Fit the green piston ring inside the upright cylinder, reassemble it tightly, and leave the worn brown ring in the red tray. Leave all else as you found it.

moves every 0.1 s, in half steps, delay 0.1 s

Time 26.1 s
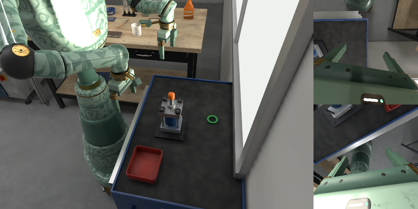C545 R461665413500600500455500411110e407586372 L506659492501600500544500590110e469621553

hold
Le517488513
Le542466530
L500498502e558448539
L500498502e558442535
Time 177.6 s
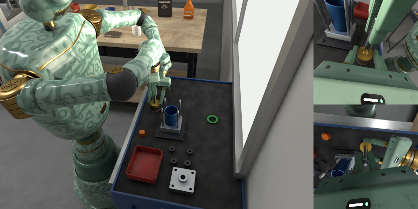C545 R489676436501600500513500599015e470606368 L488691434480547414403500523046e473636543

R500500502500626500500
R500500500500624500500 L500500498
R500500500500624500500
R500498500500626500500
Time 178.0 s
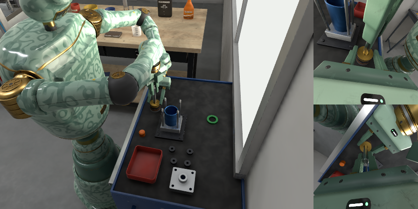C545 R489676436500600500586500551015e471609367 L488691434480547414403500522046e473636543

R500498502500616500500e502528498
R500498502500576500500 L500500498
R500498502502530500500
hold
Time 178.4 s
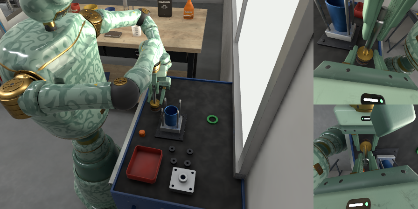C545 R489676436500600499600500497015e471613367 L488691434480547414403500522046e473636543

hold
R500498502500484500510
R498498502500462500509
R498500502502426500500
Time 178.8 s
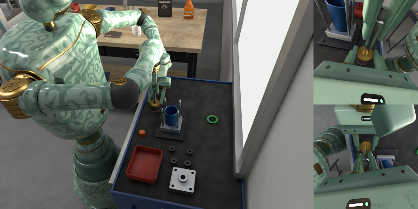C545 R490675437500600499600500509024e471612367 L489691434480547414403500522046e473636543

R498500500502394500500
R500500498500378500500
R500498498500376500500
R500498500500376500500
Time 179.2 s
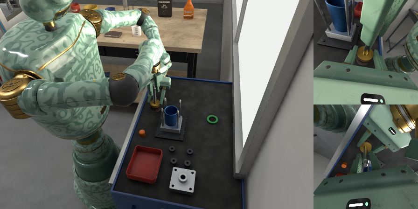C545 R490676436500600500562500578024e471608368 L489691434480547414402500522046e473636543

R498500500500374500500
R498500500500374500500
R498498500500374502500
R500498498500376502500
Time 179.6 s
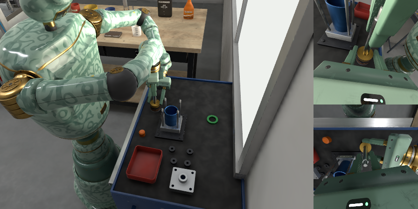C545 R489675437500600500477500597024e470604369 L489691434480547414402500522046e473636543

R500500500502374500500
R498500500502374500500
R498498500500376500500
R498498500500376500500
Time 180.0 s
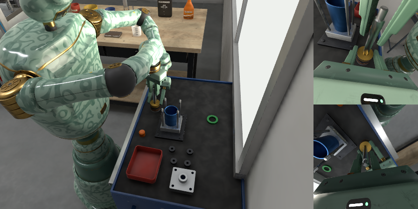C545 R489676437500600500409500542024e470601370 L489691434480547414403500522046e473636543

R500500500500376500500
R500500498500376500500
R500500498502374500500
R498498500502374502500
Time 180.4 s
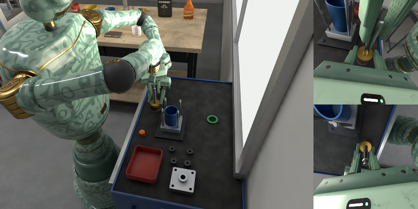C545 R489676437500600500411500455024e469599370 L489691434480547414403500522046e473636543

R498498500500376500500
R500498500500374500500
R498500500500374500500
R498500500500376500500
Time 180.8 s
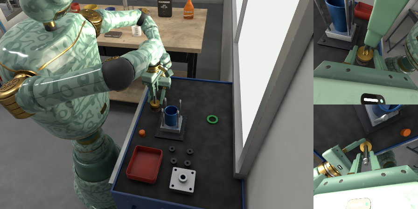C545 R489675437500600500479500402024e469597371 L489691434480547414403500522046e473636543

R498500500500386500483
R500498500500440500500
R500498498500506500500
R500498500500566500500
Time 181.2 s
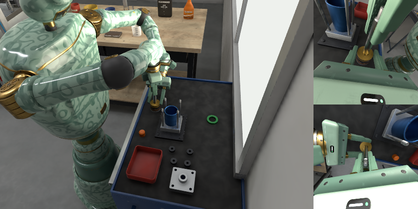C545 R489676436500600500523500403015e469597371 L489691434480547414403500522046e473636543

R500498500500604500500e502510494
R500498500500622500500
R500498500500626500500
R500498500500626500500
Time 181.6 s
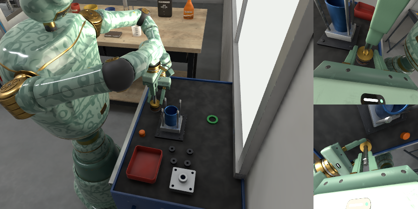C545 R489676436500600500446500416015e469599371 L489691434480547414403499522046e473636543

R500498500500626500500
R500498500500626500500
R500498500500626500500 L500500498
R498498500500626500500
